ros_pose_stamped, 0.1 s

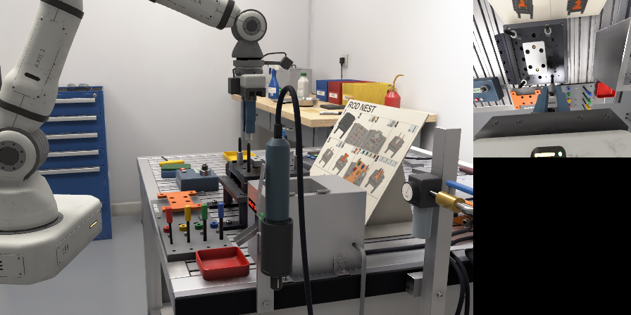R 550 128 1024, 0 0 -100, 34 -94 0, 15. Camera 627 -976 1190, -9 97 -21, 100 9 -1
pose: {position: {x: 0.5502, y: 0.1279, z: 1.0244}, orientation: {x: -0.985, y: -0.171, z: 0.000, w: 0.001}}
gripper: {position: 0.0150}

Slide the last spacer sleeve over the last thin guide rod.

pose: {position: {x: 0.5503, y: 0.1269, z: 1.0222}, orientation: {x: -0.985, y: -0.171, z: -0.001, w: 0.002}}
gripper: {position: 0.0000}
